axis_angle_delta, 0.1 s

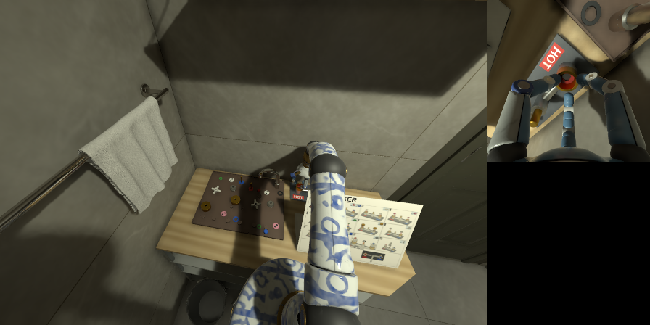R 658 -42 76, -3 2 -100, 99 17 -2, 30, tips 0 -23 147, 20 11 146, -21 12 147. Base. Camera 20 165 835, 70 13 -71, 18 -98 0

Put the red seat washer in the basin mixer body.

position: 0.0 0.0 0.0; gripper: 2.9; thumb: 0.0 0.0 0.0; index: 0.0 0.0 0.0; middle: 0.2 -0.1 0.0
base: 0.0 0.0 0.0
